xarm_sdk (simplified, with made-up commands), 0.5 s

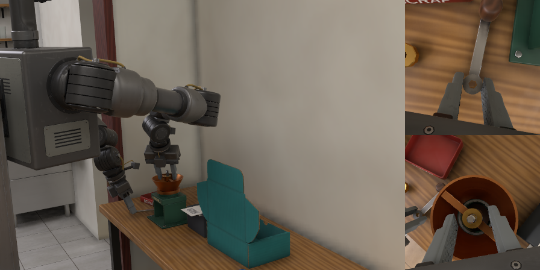R 554 95 164, 38 27 -89, 59 -81 0, 40. L 494 234 27, 34 -12 -93, -34 -94 0, 24. Base. Camera -558 -1293 664, 67 72 -20, 73 -68 -4
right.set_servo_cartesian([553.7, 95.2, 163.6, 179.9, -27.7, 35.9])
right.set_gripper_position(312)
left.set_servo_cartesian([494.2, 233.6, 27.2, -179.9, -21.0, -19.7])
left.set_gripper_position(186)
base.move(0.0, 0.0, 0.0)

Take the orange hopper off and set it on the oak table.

right.set_servo_cartesian([553.3, 94.7, 163.8, 180.0, -27.7, 35.9])
right.set_gripper_position(3)
left.set_servo_cartesian([494.2, 232.6, 14.3, -179.9, -21.2, -19.8])
left.set_gripper_position(8)
